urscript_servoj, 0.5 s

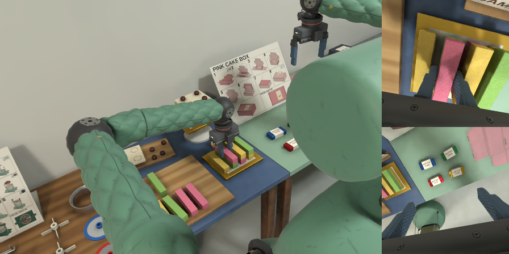R joints 104 62 -93 96 -83 98 -146, 791 -463 1142, 0 0 -100, 0 -100 0, 110. L joints 90 15 -107 88 90 -72 85, 786 -103 836, 0 0 -100, 19 -98 0, 30. Torso joints 659. Camera -81 269 1642, 79 -22 -58, -35 -93 -12
servoj([1.8197, 1.0846, -1.6202, 1.6702, -1.4451, 1.7160, -2.5499]) # right
rq_move(0) # right
servoj([1.5703, 0.2627, -1.8659, 1.5440, 1.5666, -1.2649, 1.4761]) # left
rq_move(185) # left
set_torso([0.659])

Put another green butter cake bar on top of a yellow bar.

servoj([1.8268, 1.0832, -1.6234, 1.6697, -1.4419, 1.7185, -2.5489]) # right
servoj([1.6173, 0.3369, -1.8369, 1.6136, 1.5934, -1.3069, 1.4618]) # left
set_torso([0.656])
